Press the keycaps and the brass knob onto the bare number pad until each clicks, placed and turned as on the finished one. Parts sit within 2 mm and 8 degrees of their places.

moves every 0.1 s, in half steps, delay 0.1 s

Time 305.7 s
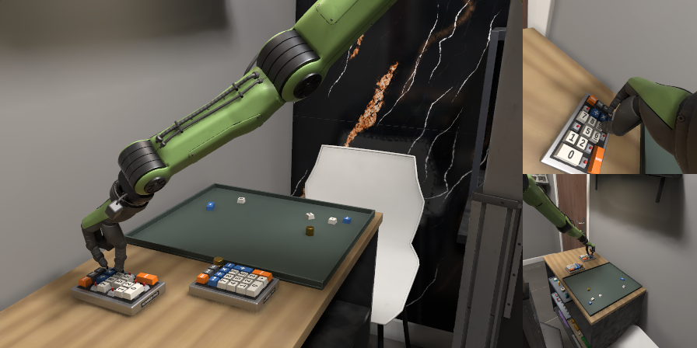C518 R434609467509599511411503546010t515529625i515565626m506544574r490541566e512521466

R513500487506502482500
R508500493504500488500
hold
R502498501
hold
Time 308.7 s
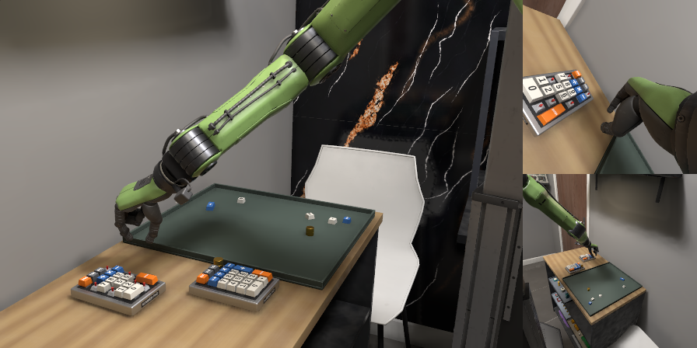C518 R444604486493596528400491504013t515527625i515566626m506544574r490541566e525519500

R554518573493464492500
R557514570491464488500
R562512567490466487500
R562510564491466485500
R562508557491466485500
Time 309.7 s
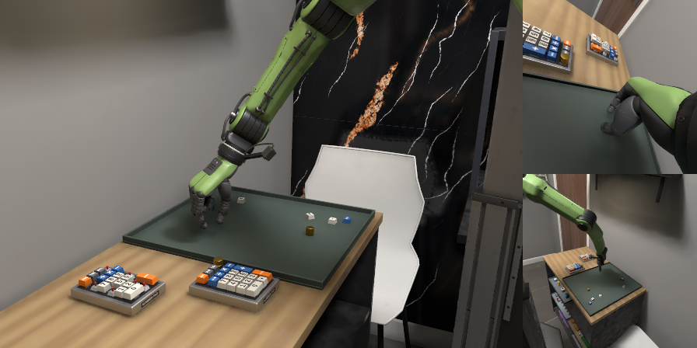C518 R477609518501599511418507443013t515527625i515566626m506544574r490541566e534499523

R594488556491470488500
R593484553490472490500
R593482553492474491500
R596482553492478494500
R599486549492480497500
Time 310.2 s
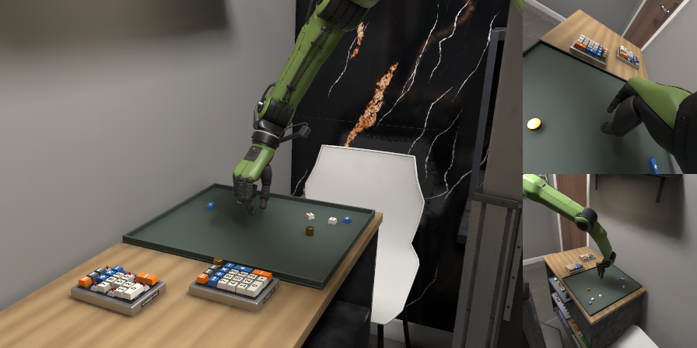C518 R501606532507600504437508423013t515527625i515566626m506544574r490541566e541496528

R602492545493482499500
R603500537495484503500
R605508529497486508500
R605520519497488510500
R601528508499490512500
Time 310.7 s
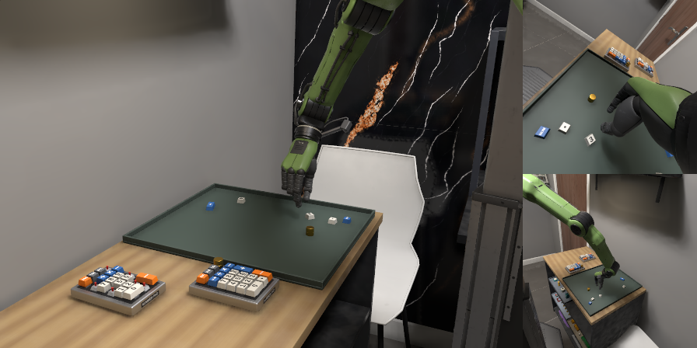C518 R528606543504600500450502414013t515527625i515566626m506544574r490541566e555498531

R582528499500494510500
R558522494501496508500
R528516497
R508512496503500502500
R498508499
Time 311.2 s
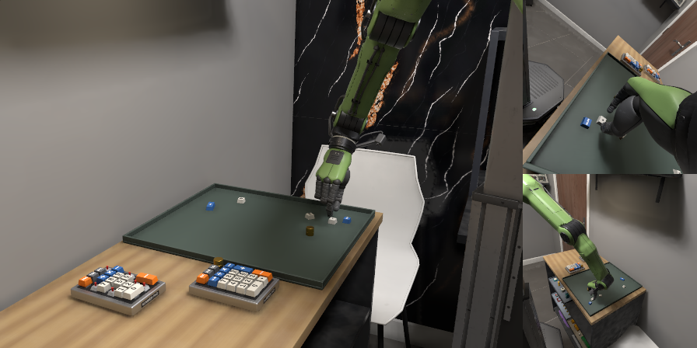C518 R544612543495600501453498412013t515527625i515566626m506544574r490541566e567505529

hold
hold
hold
hold
R500506500502502501500
R500512500
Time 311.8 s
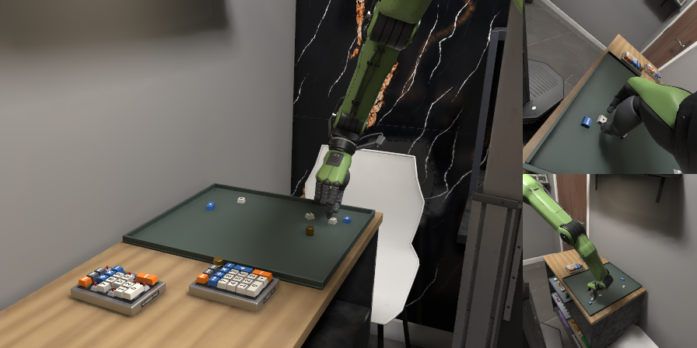C518 R544613543495600502453499412013t515527625i515566626m506544574r490541566e567505529

R501516498502502504500
R501516498502502504500
R501514498503502502500
R500508500
R500504500
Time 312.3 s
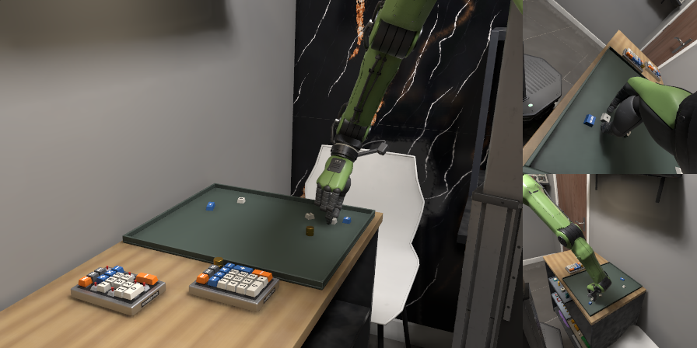C518 R544617543492600504451500413013t515527625i515566626m506544574r490541566e568509526

hold
R500500500500500500500
R500500500
Rt500505500i500494500
Rt500506500i501493500
Ri501492500
Rt500505500i501491499
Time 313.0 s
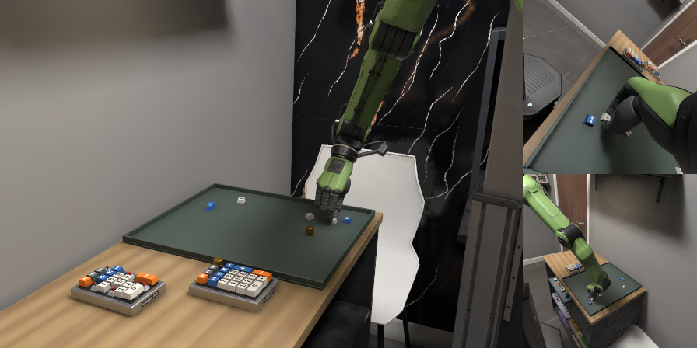C518 R544617543492600504451500413007t515532625i515563626m506544574r490541566e568510526

Rt500505499i501492499
Rt500504499i501494498
Rt500506498i501492497m500500497r500500498
Rr500500497
Rt501507498m500500497
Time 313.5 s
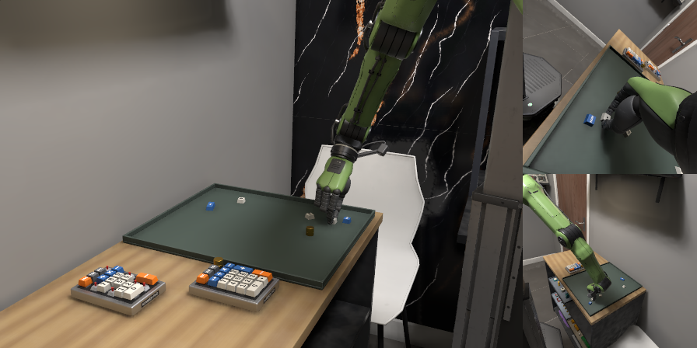C518 R544617543492600504451500413004t515533625i516559626m506544573r490541565e568510526

Rt501506498m500500497r500500497
hold
Rm500500497r500500497
hold
Ri501494498m500500497r500501498
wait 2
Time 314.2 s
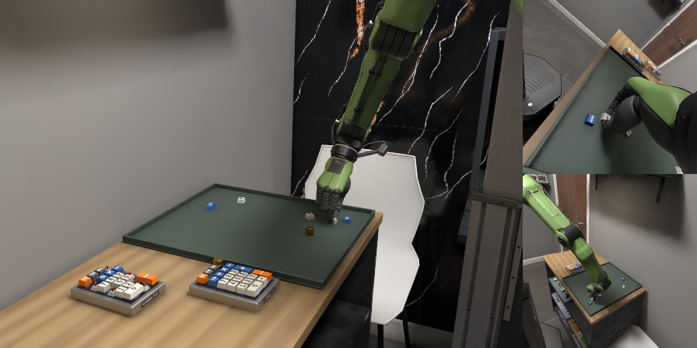C518 R544617543492600504451500413004t515533624i516559626m507544567r490541559e568510526

R500492500498498499500
R500484500497498498500
R499478502495496496500
R494476501497498495500
R474472497496504489500
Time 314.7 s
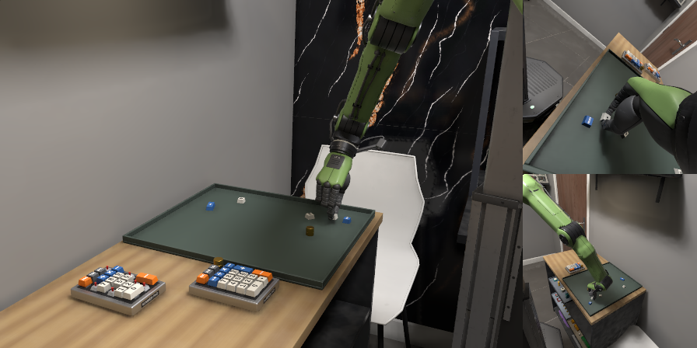C518 R544613543494600502453499412004t515533624i516559626m507544567r490542559e568507527

R449468490494510482500
R423470475494514478500
R410478460497518478500
R407492447502520481500
R409500441504520488500
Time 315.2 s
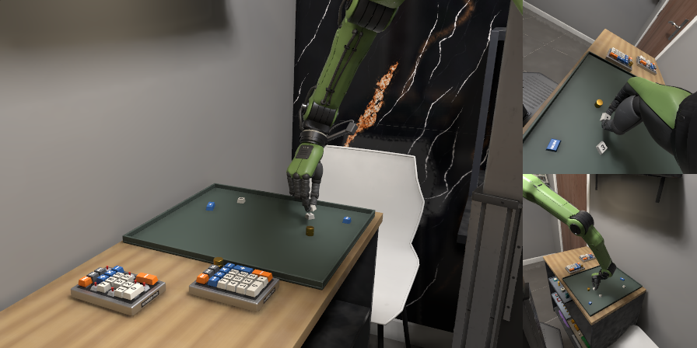C518 R527607537512599498443505418004t515533624i516559626m507544567r490542559e557497532

R411506438505518494500
R413508436504520498500
R414508435504522501500
R412508434506522502500
R413504436506524505500
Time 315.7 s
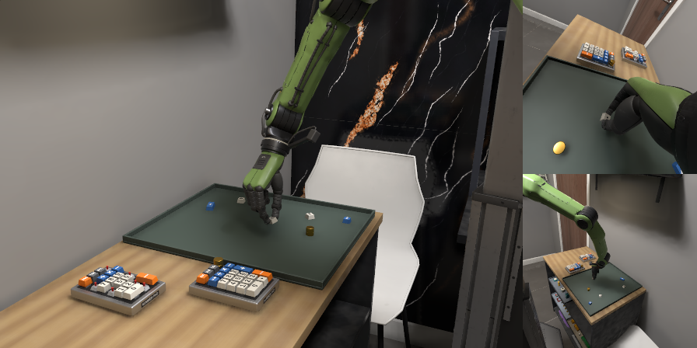C518 R504608520516599500429511430004t515533624i516559626m507544567r490542559e543494530

R414502435508528506500
R417500437507532508500
R421498438505534509500
R430498440504534511500
R439496439506534512500
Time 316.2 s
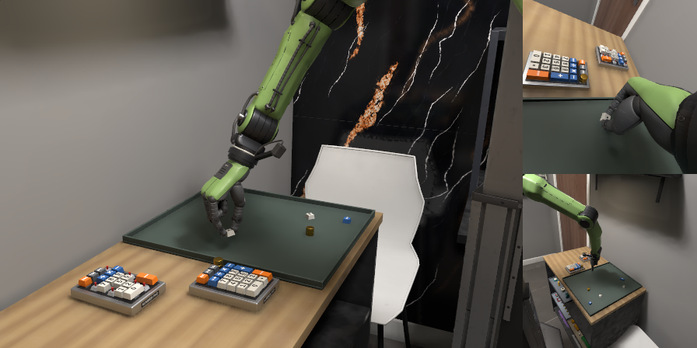C518 R482608503510599502412510454004t515533624i516559626m507544567r490542559e534495526

R444496438504534514500
R448494434504534514500
R450492430503536515500
R449488429504536514500
R449486429503534512500
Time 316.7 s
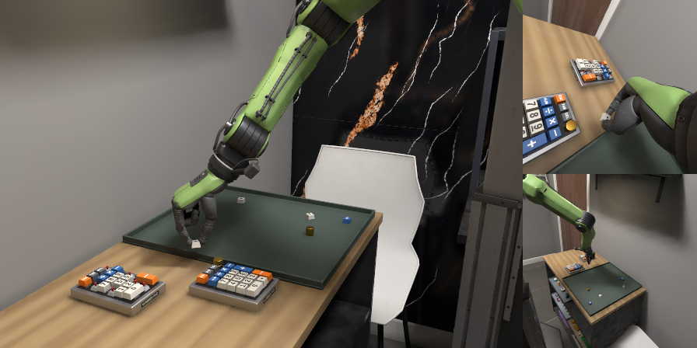C518 R468606486499600504401500484004t515533624i516559626m507544567r490542559e532503520

R449482429501534511500
R451482433501536508500
R456484440502536504500
R461490449502536501500
R463498456500536497500
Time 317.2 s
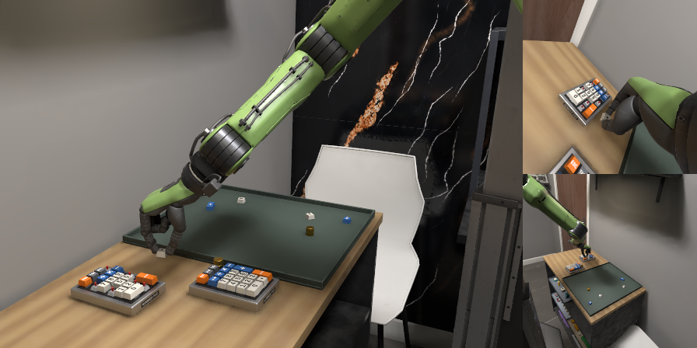C518 R455602469494600507402493517004t515533624i516559626m507544567r490542559e531517507

R471510462498536496500
R479518466496534492500
R488520473496528492500
R493518479498520493500
R499514489499510494500
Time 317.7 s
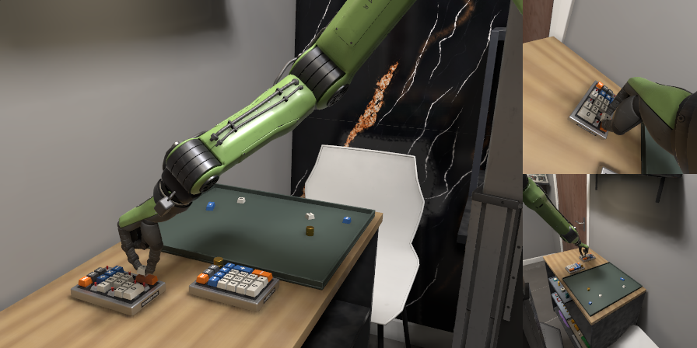C518 R450606459501600505411499545004t515533624i516559626m507544567r490542559e527528488

R500512497
R500506503
R502502501499500502500
hold
hold
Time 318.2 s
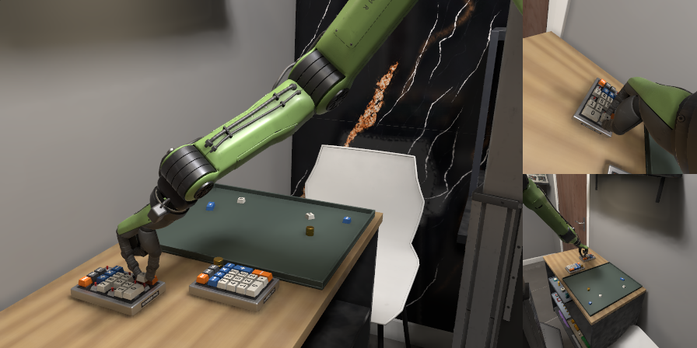C518 R450609459503600504412501548004t515533624i516559626m507544567r490542559e526529483

R498502499502500497500
R498504499505498494500
R498506499
R499508502
hold
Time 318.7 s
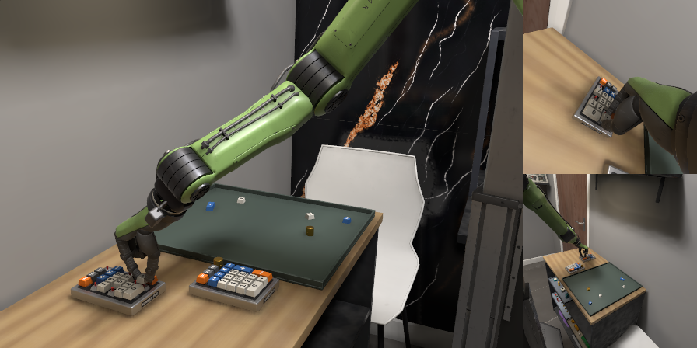C518 R449610459506600507412502547004t515533624i516559626m507544567r490542559e526529481

hold
R501500498
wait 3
Rt501503499i501497499
Rt500499500i500499500
Rt500498500i500502500
Rt500497500i499503500
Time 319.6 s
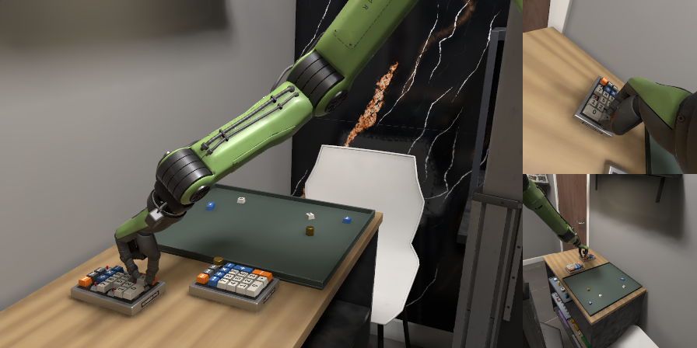C518 R449610459506600506412502547005t515532624i516559626m507544566r490542559e526529481

Rt500497500i499504500
Ri499504500
Rt500499500i500504500m500500502r500499503
hold
Ri500501500m500499503r500499504
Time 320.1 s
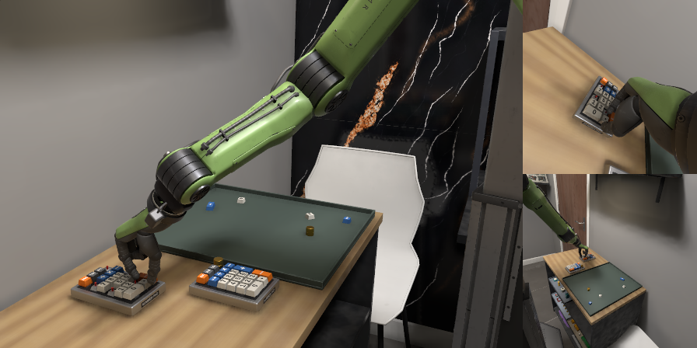C518 R449610459506600506412502547011t515529624i515564626m507544567r490541560e526529481

Rm500499504r500500503
R500496500r500500503
R500492500r500500503
R500492500m500500502
Rm500500502
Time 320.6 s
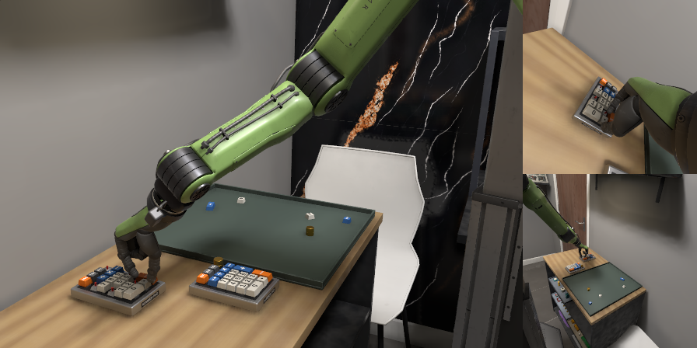C518 R449609459505600507412502547011t515528624i515565626m507543572r490540565e526529481

R500498500501500498500
Rm499501502
R501500498500500500500
R505500497504502495500
R509498492512504484500
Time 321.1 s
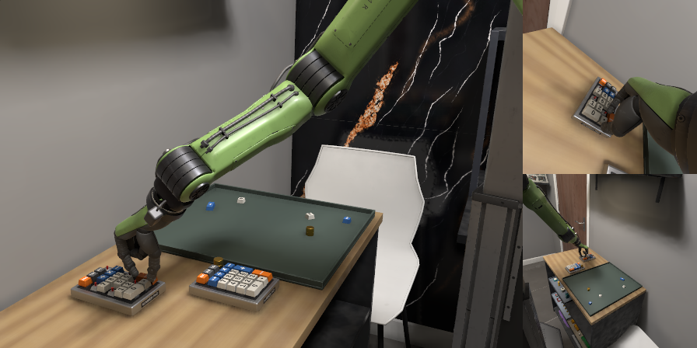C518 R450609459506600508412502547011t515528624i515565626m506544574r490540566e525529481

R511496486517504478500
R515498484516502477500
R513500490512500481500
hold
hold
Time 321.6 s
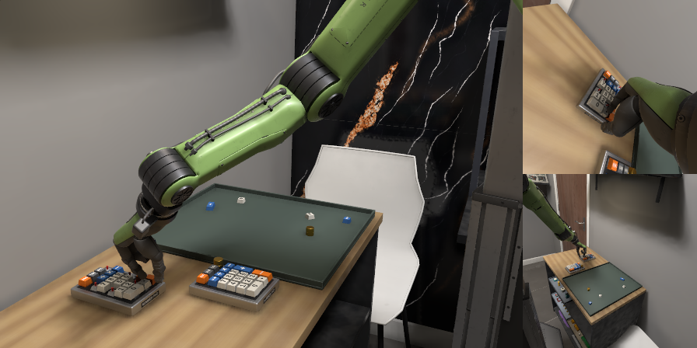C518 R453609456523595519414511550011t515528624i515565626m506544574r490540566e522530472

hold
hold
hold
R501506498e500508500
R500514500e500516500
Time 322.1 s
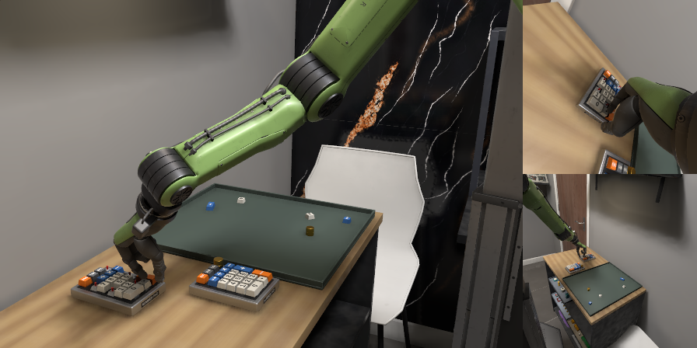C518 R453609456523595519414511550011t515528624i515565626m506544574r490540566e522530472

R500516500e500516500
hold
hold
hold
R504506498t500497500i500506500
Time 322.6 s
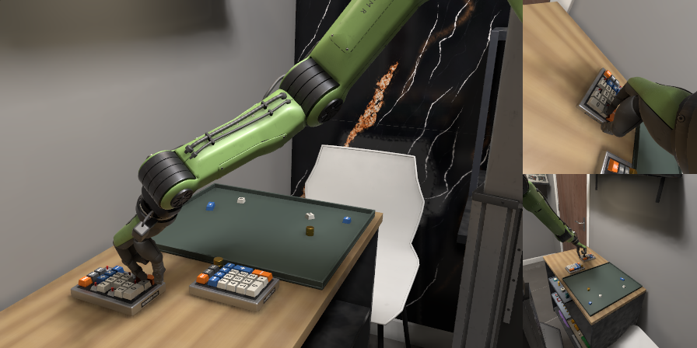C518 R453609457522596519414510550010t515528624i515563625m506544574r490540566e522532472

R504496498501500498500i500507501
R504488498503500500500i499507501
R503478500i499503500
R520470513506502502500i500499500
R539464531509506505500
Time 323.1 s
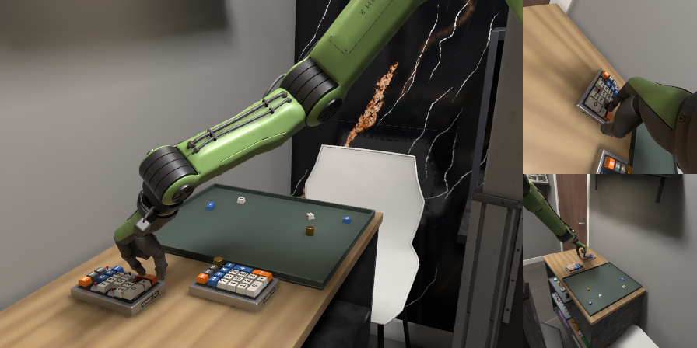C518 R454606457522595521414509550016t515526624i515569626m506544575r490540566e522532474

R561468548512508507500
R577476558512510507500
R585490564511510506500
R587504564508508503500
R586512565506508502500
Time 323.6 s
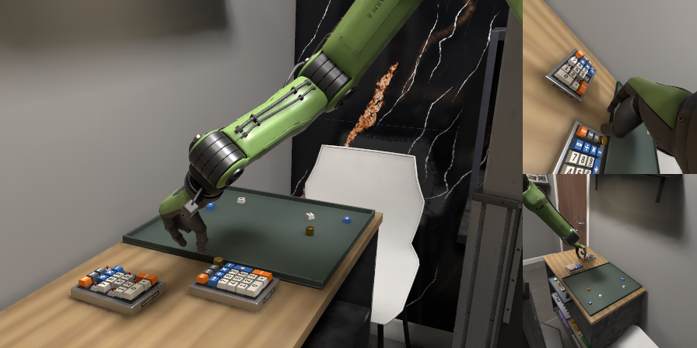C518 R472600471518594529418499557016t515526624i515568626m506544575r490540566e531530493

R583514565506510502500
R583512565503512502500
R584510568503512502500
R581508571502510504500
R577508573500510503500
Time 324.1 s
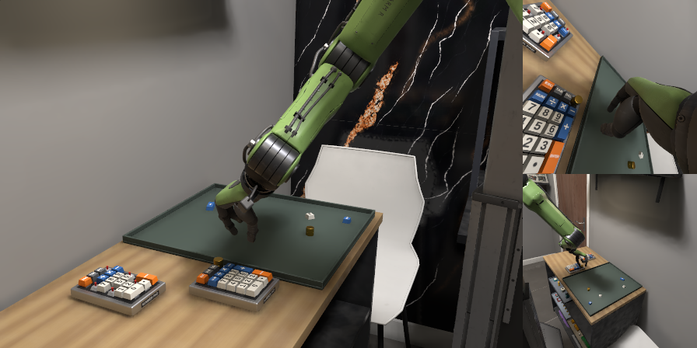C518 R494603489518594530423494564016t515526624i515568626m506544575r490540566e542523510

R576508575500510503500
R576506578499510502500
R576508578496510502500
R575510579494510501500
R573518578492514501500
